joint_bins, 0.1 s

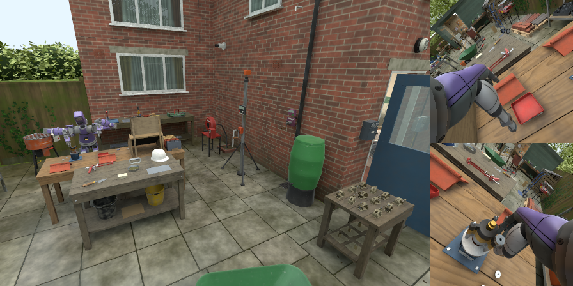R joints 147 58 -103 126 72 -70 65, 498 -156 978, 0 0 -100, 99 15 0, 27, tips 15 26 124, 24 69 126, 6 67 125, -10 41 58. L joints 134 64 -65 114 81 -96 48, 498 253 1097, 0 0 -100, -100 0 0, 72, tips 15 12 123, 15 -106 124, 6 -44 74, -10 -40 66. Torso joints 335. Base. Camera 4046 598 2097, -86 39 -34, 41 91 1

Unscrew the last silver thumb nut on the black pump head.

128 116 128 126 127 104 169 74 128 128 128 128 128 128 128 128 128 128 127 130 128 128 128 128 128 128 128 191 128 128 128 128 128 128 128 128 128 128 128 128 128 128 128 128
